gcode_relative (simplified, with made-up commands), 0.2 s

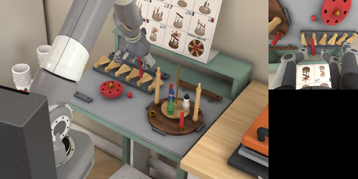R 723 -25 151, 43 -3 -90, 26 96 9, 9, tips 0 -18 176, 30 99 175, 0 14 178, -30 94 176. Camera -658 -502 1095, 76 28 -59, 35 -94 2

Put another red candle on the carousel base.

G91 G1 X-36.5 Y-10.6 Z-1.0 A0.2 B-0.5 C-8.2 S0.0
